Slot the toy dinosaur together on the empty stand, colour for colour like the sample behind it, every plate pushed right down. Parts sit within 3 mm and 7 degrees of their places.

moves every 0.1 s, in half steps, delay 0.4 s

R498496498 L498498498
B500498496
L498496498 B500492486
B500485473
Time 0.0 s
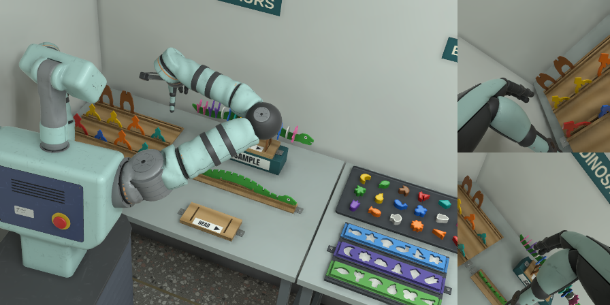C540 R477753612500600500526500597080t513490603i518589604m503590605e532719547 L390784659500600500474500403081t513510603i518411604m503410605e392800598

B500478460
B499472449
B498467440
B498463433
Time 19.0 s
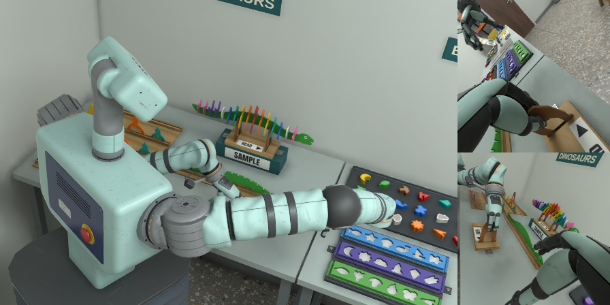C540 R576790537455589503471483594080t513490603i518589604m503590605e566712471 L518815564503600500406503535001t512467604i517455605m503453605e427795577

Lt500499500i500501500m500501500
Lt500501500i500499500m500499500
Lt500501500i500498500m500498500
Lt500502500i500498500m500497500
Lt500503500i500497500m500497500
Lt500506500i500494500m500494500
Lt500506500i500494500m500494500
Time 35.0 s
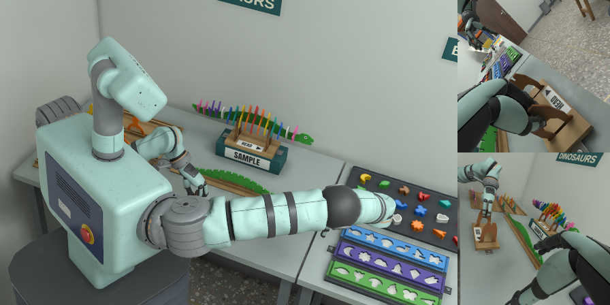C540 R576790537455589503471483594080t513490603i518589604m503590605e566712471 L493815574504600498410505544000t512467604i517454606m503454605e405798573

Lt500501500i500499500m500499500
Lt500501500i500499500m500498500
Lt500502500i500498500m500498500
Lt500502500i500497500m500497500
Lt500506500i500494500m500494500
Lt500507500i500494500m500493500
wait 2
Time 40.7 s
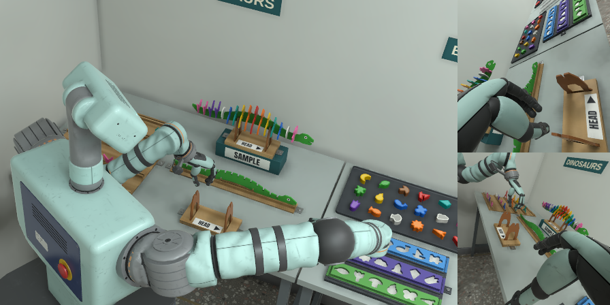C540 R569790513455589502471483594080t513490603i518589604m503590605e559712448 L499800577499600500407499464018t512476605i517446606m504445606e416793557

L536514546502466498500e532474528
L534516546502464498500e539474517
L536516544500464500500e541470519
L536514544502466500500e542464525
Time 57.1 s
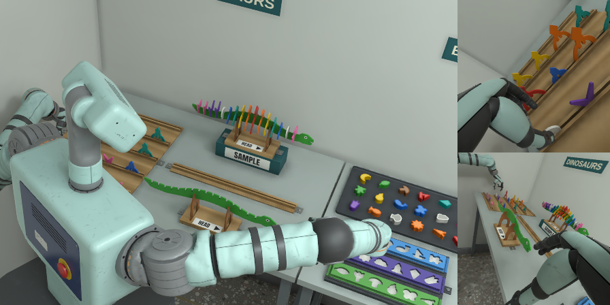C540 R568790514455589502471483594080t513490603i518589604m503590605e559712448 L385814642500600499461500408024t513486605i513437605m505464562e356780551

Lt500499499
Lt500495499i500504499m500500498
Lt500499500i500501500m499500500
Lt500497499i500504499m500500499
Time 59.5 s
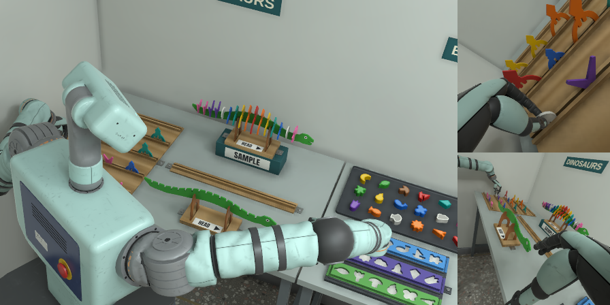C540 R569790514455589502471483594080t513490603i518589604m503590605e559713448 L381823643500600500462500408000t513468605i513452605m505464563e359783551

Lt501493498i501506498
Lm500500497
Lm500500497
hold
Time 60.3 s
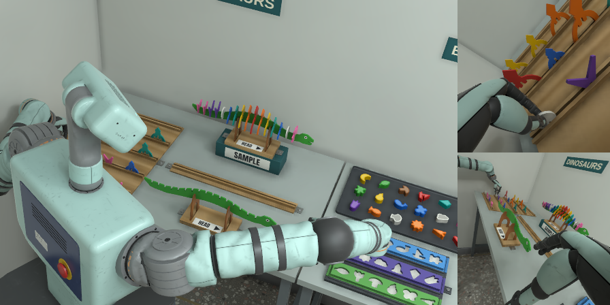C540 R569790514455589502471483594080t513490603i518589604m503590605e559713448 L381823643500600500462500407000t513466604i514453605m505463558e359783551

L517450488500506498500
L537452477500512498500
L558456466500518500500
L575460456500522500500e499502496
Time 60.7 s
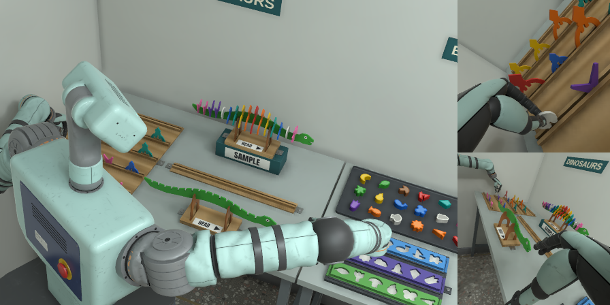C540 R569790514455589502471483594080t513490603i518589604m503590605e559713448 L382818643500600500462500408000t513466604i514453605m505463556e358782551

L586462448500526498500e506504499
L592466445500528498500
L594470445500530498500
L594472445500530498500
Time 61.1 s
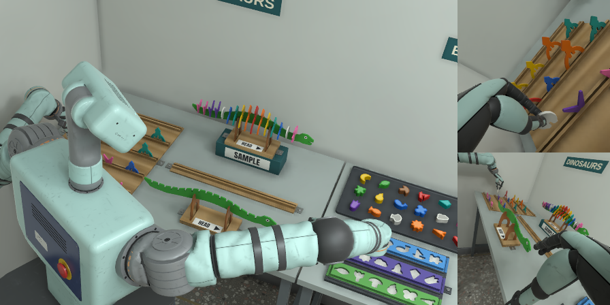C540 R568790514455589502471483594080t513490603i518589604m503590605e559713448 L392809637500600500452500412000t513466604i514453605m505463556e355780551

L594474445500528498500e517502522
L594476445500528498500e526506527
L596476445500530498500e529502533
L596476445500530498500e533500538
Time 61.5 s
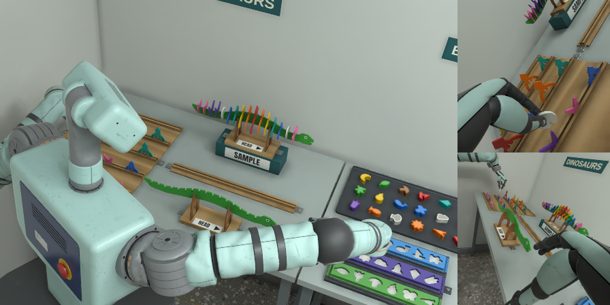C540 R569790514455589502471483594080t513490603i518589604m503590605e559713448 L412802626500600501435501424000t513466604i514453605m505463556e356780551

L594478445498530498500e540502539
L595480443498530498500e548502542
L596480445500530498500e556502541
L596480445500530498500e564504542
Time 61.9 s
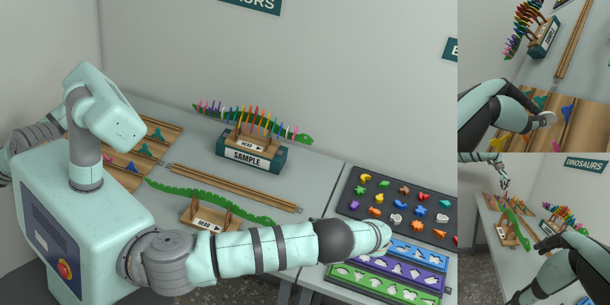C540 R569790514455589502471483594080t513490603i518589604m503590605e559712448 L436797613500600501418501442000t513466604i514453605m505463556e362780559

L595482443500528498500e570504539
L595482443500528498500e577504536
L596482445500530498500e585502531
L596486445500530498500e588502527
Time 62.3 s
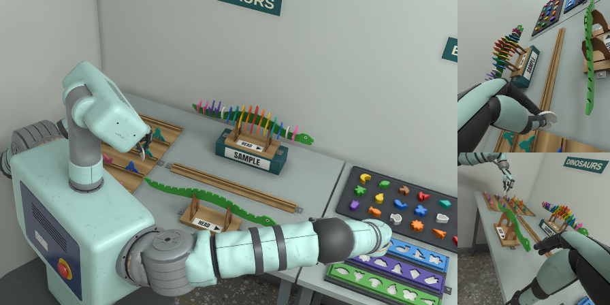C540 R569790514455589502471483594080t513490603i518589604m503590605e559712448 L454793602501600500409501459000t513466604i514453605m505463556e370781566

L598486445500530498500e593500520
L598488445500530498500e596500511
L597490443500530498500e597498503
L595492443500530498500e596496497
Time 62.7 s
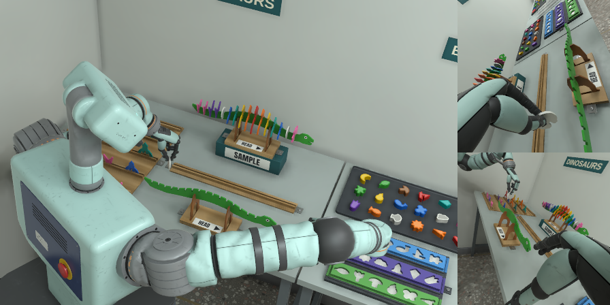C540 R569790514455589502471483594080t513490603i518589604m503590605e559712448 L478790589501600500401501483000t513466604i514453605m505463556e391781575

L595494443500530498500e598492491
L598498445500528498500e595490483
L596504445500528498500e594488477
L588512448500528498500e583488471
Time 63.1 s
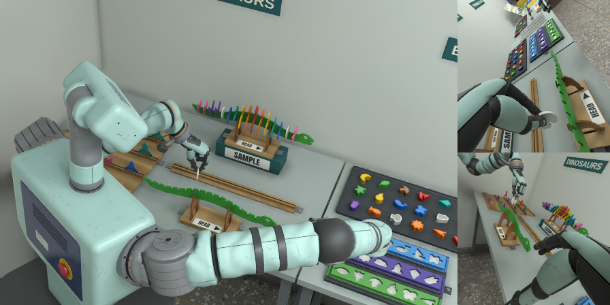C540 R569790514455589502471483594080t513490603i518589604m503590605e559712448 L497789578501600500400501503000t513466604i514453605m505463556e407781577

L580518453499526496500e574490468
L563524461499520496500
L545532472502514498500
L526530484502508498500
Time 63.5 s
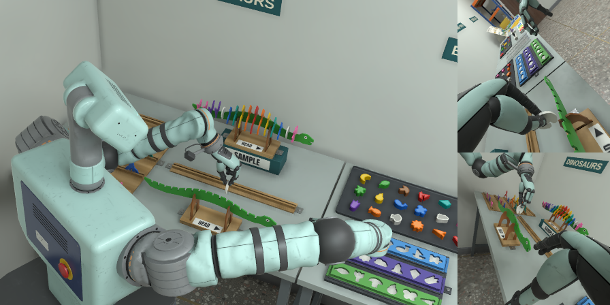C540 R569790513455589502471483594080t513490603i518589604m503590605e559712448 L518790566501600499403501524000t513466604i514453605m505463556e428778574

L509524493
L499512496
hold
hold
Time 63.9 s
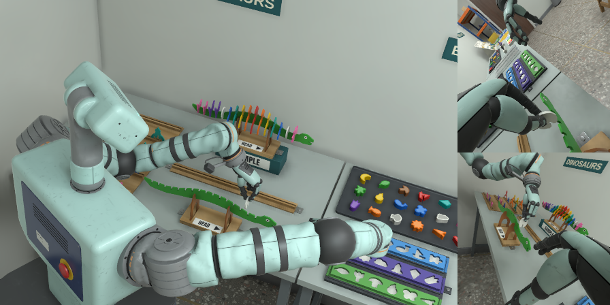C540 R569790513455589502471483594080t513490603i518589604m503590605e559712448 L531797559502600499407502537000t513466604i514453605m505463556e440777568

hold
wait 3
L496496503
hold
L496496503
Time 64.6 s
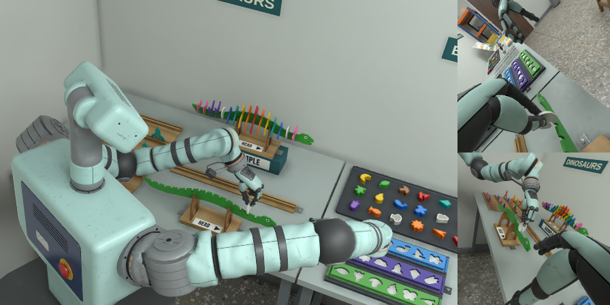C540 R569790513455589502471483594080t513490603i518589604m503590605e559712448 L532799558502600500407502538000t513466604i514453605m505463556e441778566

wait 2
L496500499498500498500
L494504497496498497500
L496510497497498496500
L496514499
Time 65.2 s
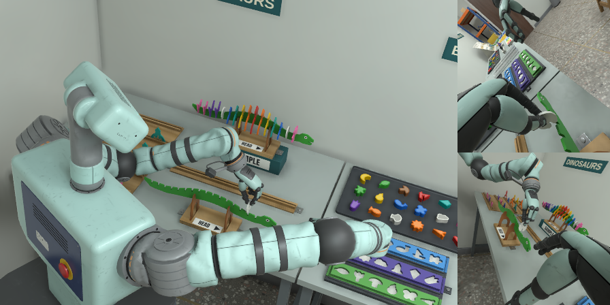C540 R569790513455589502471483594080t513490603i518589604m503590605e559712448 L532799559502600500407502538000t513466604i514453605m505463556e441778567

L496514501
L498512500
L498508498
L498502498
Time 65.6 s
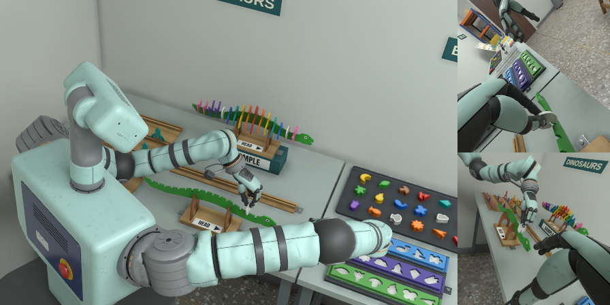C540 R569790513455589502471483594080t513490603i518589604m503590605e559712448 L531802558504600498407505537000t513466604i514453605m505463556e439780566

hold
L498498500
hold
hold
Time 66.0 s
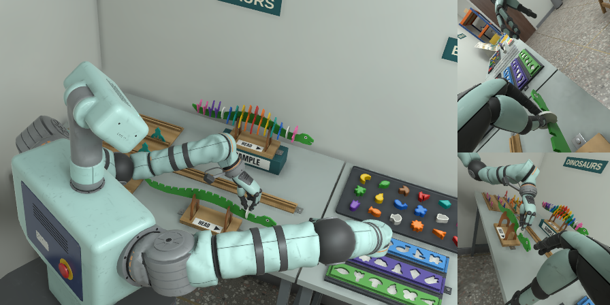C540 R569790513455589502471483594080t513490603i518589604m503590605e559712448 L531804558504600498407505537000t513466604i514453605m505463556e439780565

hold
L496500501
L498502502
L498502502500498500500
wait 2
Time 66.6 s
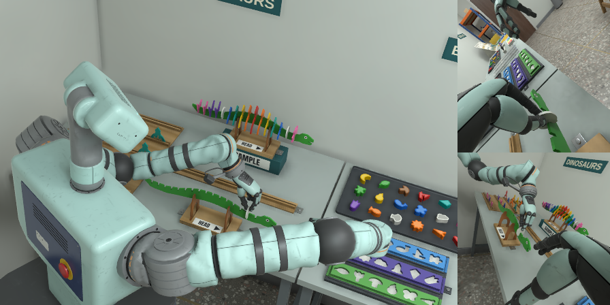C540 R569790513455589502471483594080t513490603i518589604m503590605e559712448 L532805558504600498407505537000t513466604i514453605m505463556e439780565

hold
hold
Lt500497499i500503499
Lt501500500i500501500
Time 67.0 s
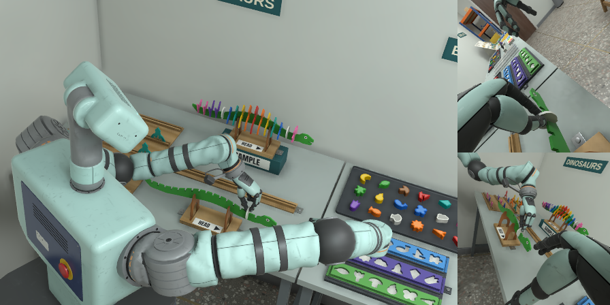C540 R569790513455589502471483594080t513490603i518589604m503590605e559712448 L532806559504600498407505536000t513466604i514453605m505463556e438781565

Lt500501500i500499500
Lt500502500i500498500
Lt500502500i500497500
Lt500503500i500497500
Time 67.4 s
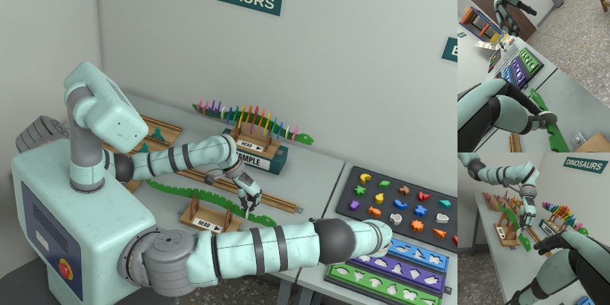C540 R569790513455589502471483594080t513490603i518589604m503590605e559712448 L532805559504600498407505536000t513466605i513453606m505463556e438781565

Lt500503500m500500501
Lt500503500m500500502
hold
Lm500500502
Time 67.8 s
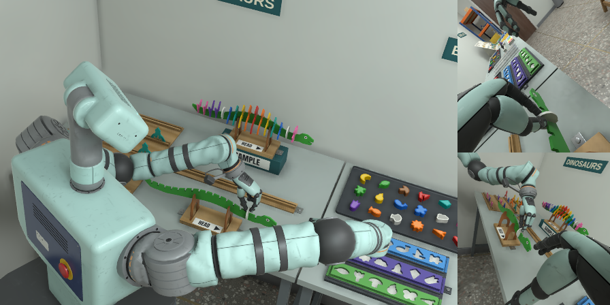C540 R569790513455589502471483594080t513490603i518589604m503590605e559712448 L532805559504600498407505536000t513469605i514451606m505463556e438781565

L496490501m500500502
L496474501
L490464503498498500500m500500502
L481462507500494500500m500500502
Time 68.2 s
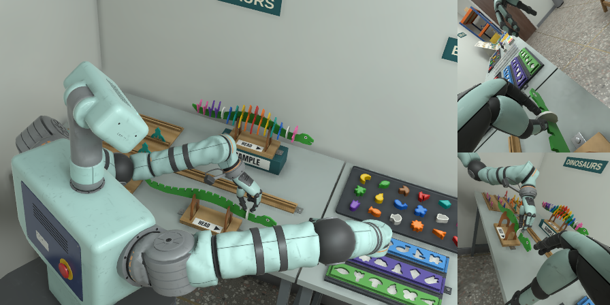C540 R569790513455589502471483594080t513490603i518589604m503590605e559712448 L532805559504600498407505536003t513472605i514449606m505463558e438781565

L463470513500490500500t500503500i499498500
L444478522500484500500m500500502
L425486530498476500500e437522510
L408494536498472500500e420528507
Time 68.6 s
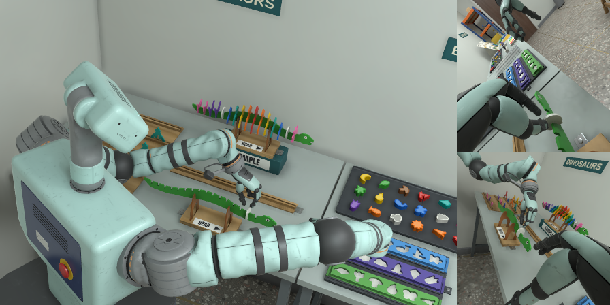C540 R569790513455589502471483594080t513490603i518589604m503590605e559712448 L530800559504600497406505535003t513472605i514449606m505464560e438779566

L398502538500470502500e410524506
L396506540500468502500e407520502
L398506540498468502500e407516496
L398510540498468502500e406512492
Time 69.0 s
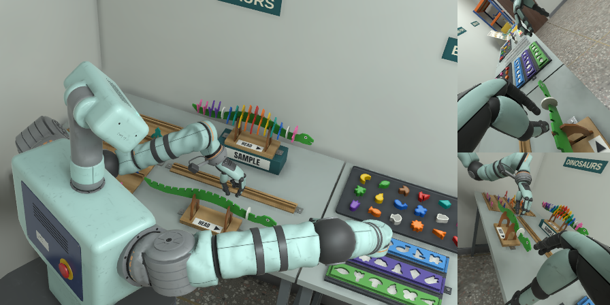C540 R569790513455589502471483594080t513490603i518589604m503590605e559712448 L517796565505600498402505521006t513474605i513448606m505464562e428782569

L399510542501468504500e405506486
L398512540501468504500e407502480
L396512540500468502500e408500474
L396512540500468502500e411498467
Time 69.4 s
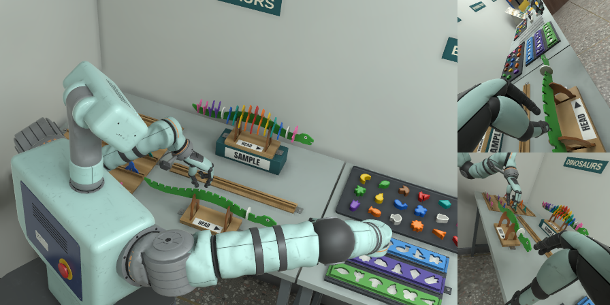C540 R569790513455589502471483594080t513490603i518589604m503590605e559712448 L495798573505600498400505496007t513475605i513447606m505464562e407787569

L398512540498468502500e414494463
L399514542500468502500e420490458
L399516542500466502500e425488453
L398514540500466502500e433486450
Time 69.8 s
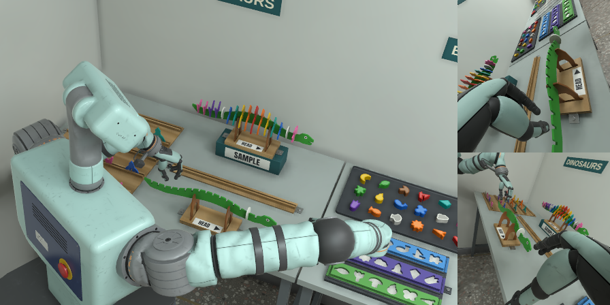C540 R569790514455589502471483594080t513490603i518589604m503590605e559712448 L472801582504600499404503472007t513475605i513447606m505464562e386788565

L398514540501468504500e439486450
L398516540501468504500e447486449
L398516540500468502500e455486448
L398516540500468502500e461488451
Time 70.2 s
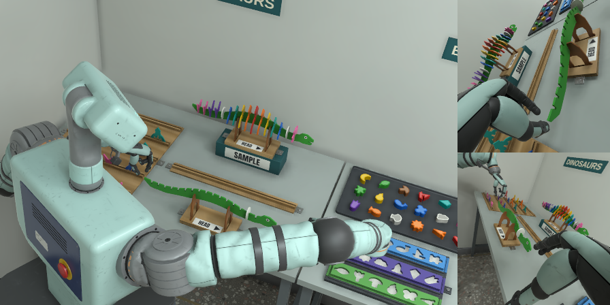C540 R569790514455589502471483594080t513490603i518589604m503590605e559712448 L450804591503600499414502449007t513475605i513447606m505464562e367786555

L398516540500466502500e468488454
L396516540500466502500e474488459
L402516537500468502500e481492464
L408516536500472502500e488494471
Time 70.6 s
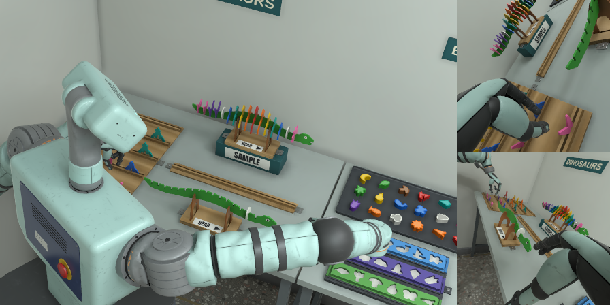C540 R569790514455589502471483594080t513490603i518589604m503590605e559712448 L428807600502600499428501430007t513475605i513447606m505464562e354783543

L419516531501476504500
L435514525500478502500
L452512517500484502500
L467508510502490502500
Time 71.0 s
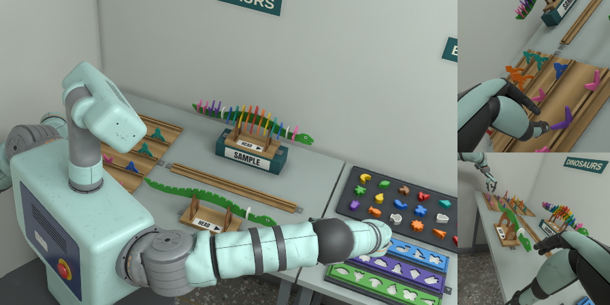C540 R569790514455589502471483594080t513490603i518589604m503590605e559713448 L407811609502600499447500415007t513475605i513447606m505464562e348780534

L481504507502494502500
L492500501
hold
hold
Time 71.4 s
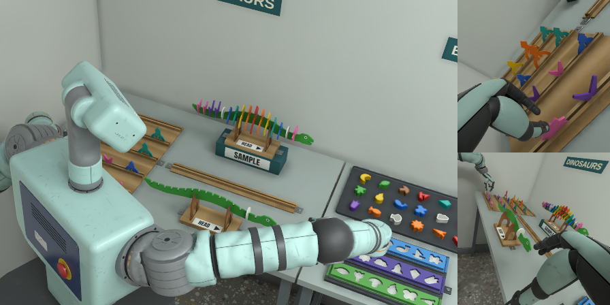C540 R569790514455589502471483594080t513490603i518589604m503590605e559713448 L394815614501600499460500409007t513475605i513447606m505464562e347779531

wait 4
L502498498
hold
hold
hold
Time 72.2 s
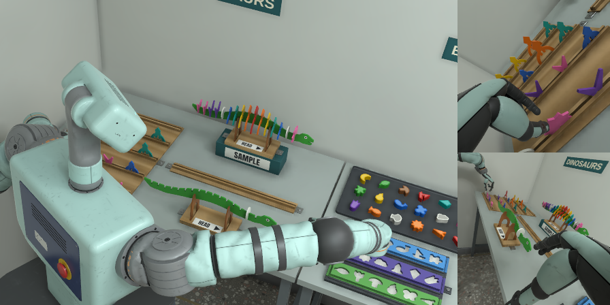C540 R569790514455589502471483594080t513490603i518589604m503590605e559713448 L392815614500600500461500408007t513475605i513447606m505464562e347779530

L500502498
L500510498500498500500t500496500i500503500
L500518498t500495499i501505499
L500522498t500497500i500503500
L498520498i500501500
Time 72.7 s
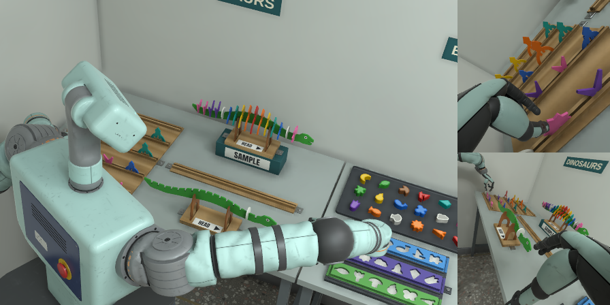C540 R569790514455589502471483594080t513490603i518589604m503590605e559713448 L393816614500600500461500408007t513475605i513447606m505464562e347780530

L498516498
hold
L500500498
hold
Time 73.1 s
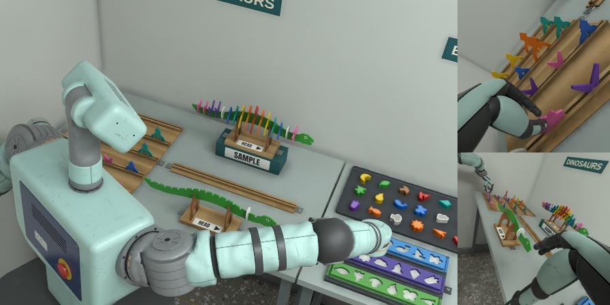C540 R569790514455589502471483594080t513490603i518589604m503590605e559713448 L393820614500600500462500408001t513471604i513451605m505464562e348781529

Lt500495500i501506500
hold
Lt500495500i501507499
Li501504499
Lt500495498i501507498m500500499
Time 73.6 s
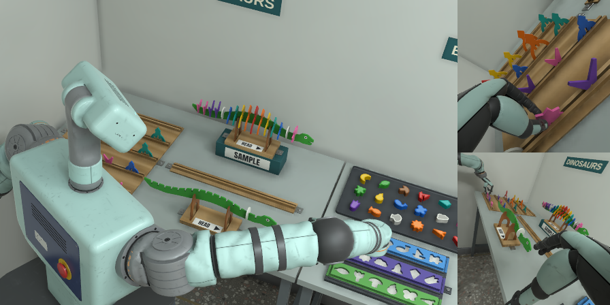C540 R569790514455589502471483594080t513490603i518589604m503590605e559713448 L393822614500600500462500408002t513471605i513451606m505464562e349782528

Lt500493497i501507497m500500497
Lt500492497i501509497
Lm500500497
Lt501493498m500500497
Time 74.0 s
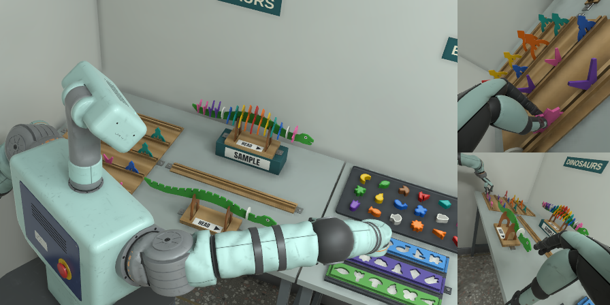C540 R569790514455589502471483594080t513490603i518589604m503590605e559713448 L393822614500600500462500408000t513468605i514455606m505464562e349782528

hold
hold
L498482498
L500464498i501507498m500499499
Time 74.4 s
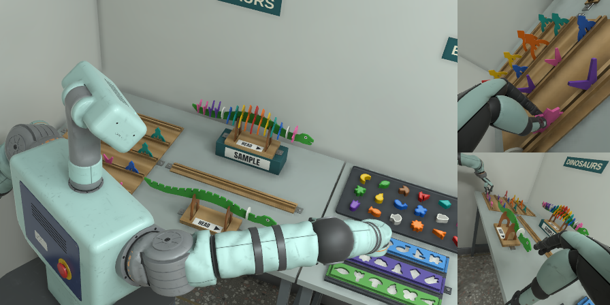C540 R569790514455589502471483594080t513490603i518589604m503590605e559713448 L393822614500600500462500408000t513468605i514456606m505463559e349782528

L509452495500504500500
L521444489500508500500
L542440480498512498500e491486525
L561440474498518498500e495488535
L575446470500524500500e500488542
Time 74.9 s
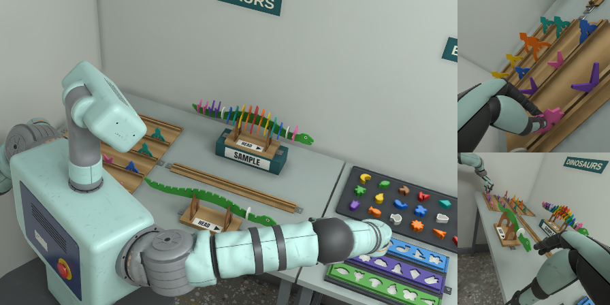C540 R569790514455589502471483594080t513490603i518589604m503590605e559713448 L393818614500600500462500408000t513468605i514456606m505463557e348781529

L586452464500528500500e505490550
L590456462498528500500e512492557
L590462462498530500500
L592466462500530498500
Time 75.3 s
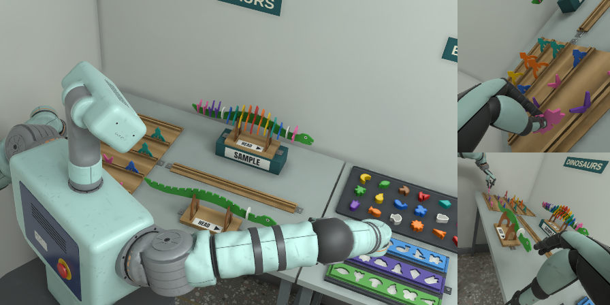C540 R568790514455589502471483594080t513490603i518589604m503590605e559713448 L402806611500600499453499412000t513468605i514456606m505463556e345777534

L593470459500530498500
L595472459498530500500e550498576
L596476461498530500500e560502575
L598478461498532498500e568502572
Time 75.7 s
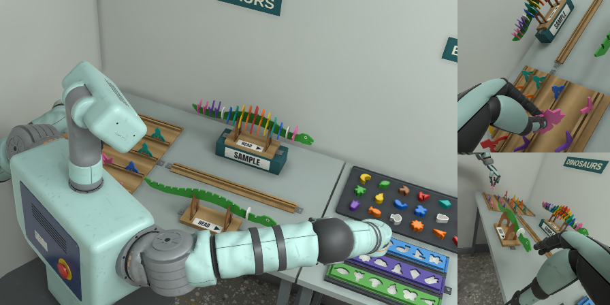C540 R569790514455589502471483594080t513490603i518589604m503590605e559713448 L424796602499600500433499426000t513468605i514456606m505463556e349775550

L597478459498532498500e577502566
L597480459500530498500e587502559
L597482459500530498500e594504552
L597484459498532498500e599506543
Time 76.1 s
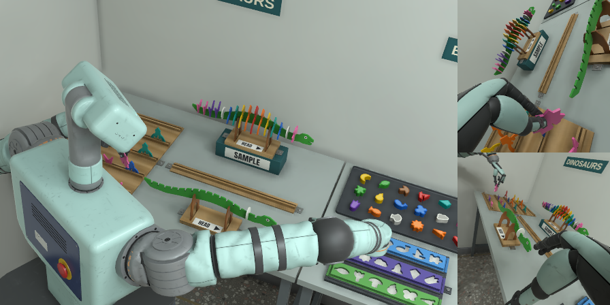C540 R569790514455589502471483594080t513490603i518589604m503590605e559712448 L442791594498600500420498440000t513468605i514456606m505463556e358774563

L597484459498532498500e603506533
L597486459498532500500e606506522
L599488459498532500500e607504514
L599490459500532498500e605502504
